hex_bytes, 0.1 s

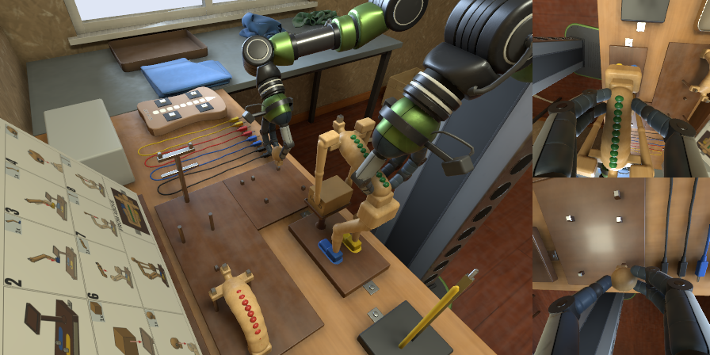R 42 496 623, 9 98 -15, -51 17 84, 24, tips 0 -20 144, 12 21 146, -12 22 146. L 183 327 338, 1 99 17, -87 9 -49, 27, tips 0 21 143, 12 -21 145, -12 -25 146. Base. Camera 558, 1 69 73, 100 -2 0

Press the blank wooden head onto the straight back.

8037EB7CB800800800ED6800800800800800800800800800800800800800800800E81800800800800800800800800800800800800
